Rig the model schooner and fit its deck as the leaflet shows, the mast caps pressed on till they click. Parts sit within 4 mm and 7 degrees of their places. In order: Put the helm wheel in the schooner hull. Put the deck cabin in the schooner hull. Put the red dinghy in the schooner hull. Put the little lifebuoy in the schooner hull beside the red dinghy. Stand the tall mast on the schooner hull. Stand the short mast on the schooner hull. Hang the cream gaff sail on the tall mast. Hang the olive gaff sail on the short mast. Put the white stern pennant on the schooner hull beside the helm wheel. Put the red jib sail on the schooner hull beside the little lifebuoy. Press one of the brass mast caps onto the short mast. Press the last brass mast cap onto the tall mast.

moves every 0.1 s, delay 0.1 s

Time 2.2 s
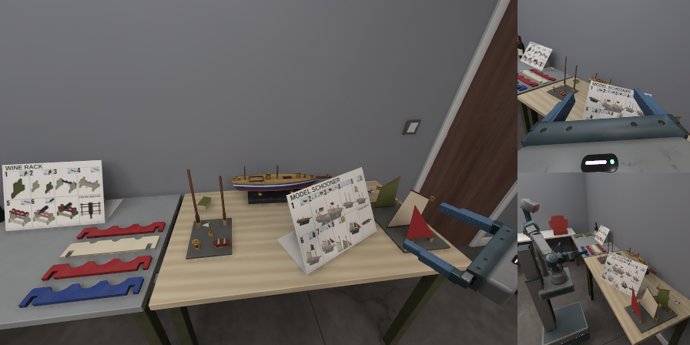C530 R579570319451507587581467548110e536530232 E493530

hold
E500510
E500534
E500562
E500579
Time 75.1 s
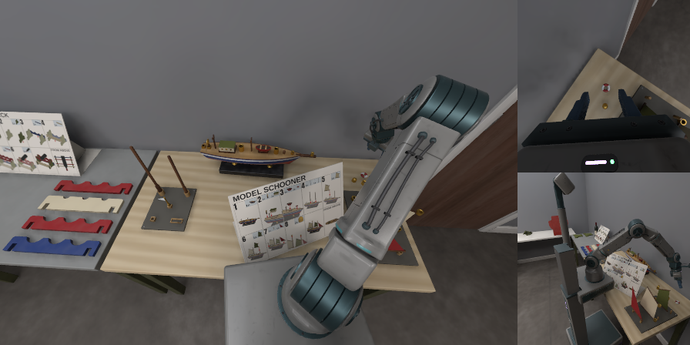C551 R625654401534591525557501418054e575549321 E493551

hold
hold
R500507499
R500516499
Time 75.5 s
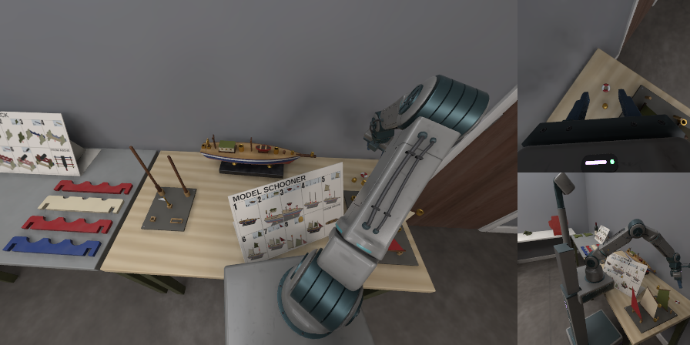C551 R625655401534590525557502418054e576550322 E493551

R500527499
R500534498
R499540498
R500540498
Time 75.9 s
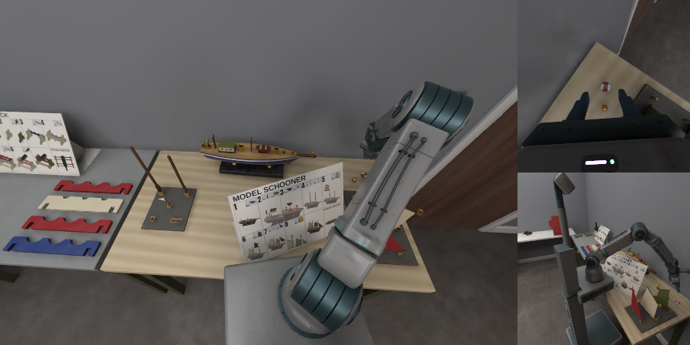C551 R625669400534591525557502418054e577556327 E493551

R499533498
R500524498
R500515499
R500509500
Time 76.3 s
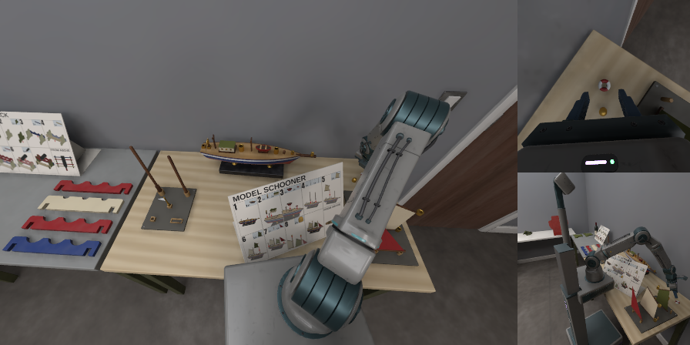C551 R625681399534591525557502418054e577563332 E493551

R500504501
R500502501
hold
hold
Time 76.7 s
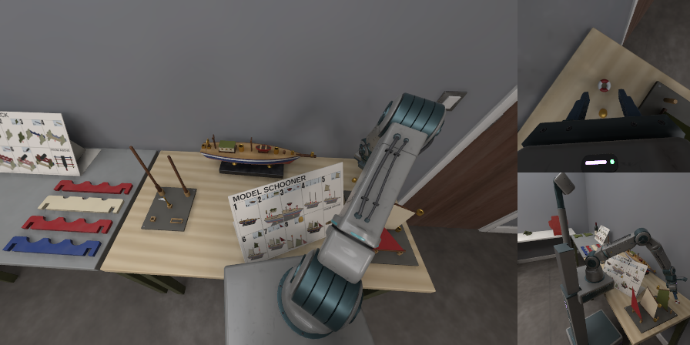C551 R625682400534591525557502418054e576564333 E493551

hold
R502506502
R505513504500501500500
R508519505
R509520506
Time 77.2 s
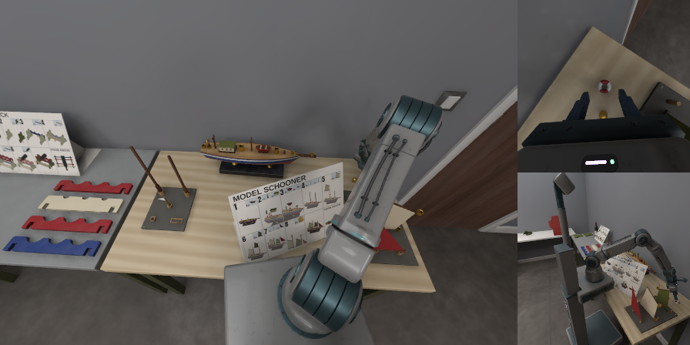C551 R626686401534591525556502417054e578568335 E493551

R508519505
R507518505
R506515504
R504511503
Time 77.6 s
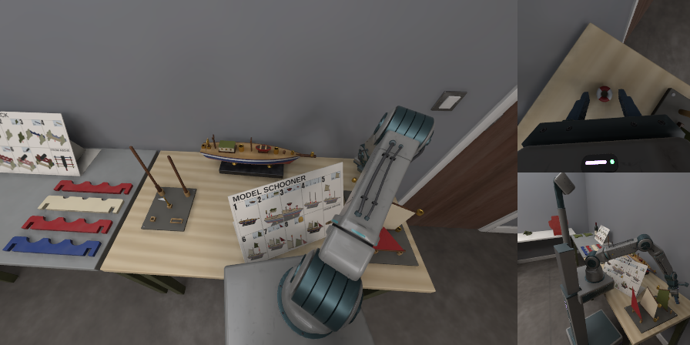C551 R629693403534591525556502417054e580575337 E493551

R502505501
hold
R500500500500500499485
R500500500
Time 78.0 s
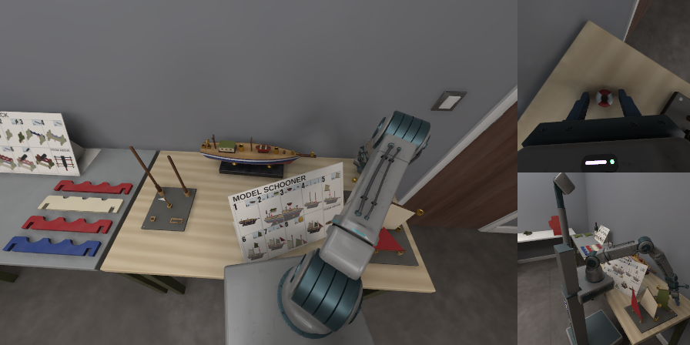C551 R630696404534591525556502417054e581577338 E493551

R500500500500500500500
hold
hold
hold
